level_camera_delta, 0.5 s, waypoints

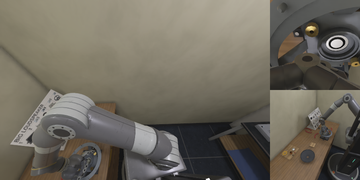R -311 799 4, 37 93 -8, 9 5 100, 42, tips 0 30 124, 30 -53 61, 0 95 174, -30 -55 58. Base. Camera 863, 0 76 66, 100 0 0

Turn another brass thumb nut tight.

R520494500499506498475t500499498i500501500m500474508r500501500 B500500500
